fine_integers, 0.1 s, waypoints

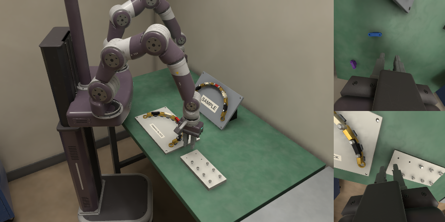R 404 -260 919, 0 1 -100, 86 -50 0, 22. L 393 286 955, 0 0 -100, -80 -60 0, 26. Base. Camera 267 -1169 1753, 4 81 -59, 100 -4 1
40406,-26034,91886,-27196,-15604,-44,2164,39279,28576,95468,-28134,13975,74,2635,0,0,0

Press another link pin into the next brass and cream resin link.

41168,-32069,90386,-27285,-15625,81,2164,39275,28581,95464,-28132,13972,82,2635,-2,5,-1
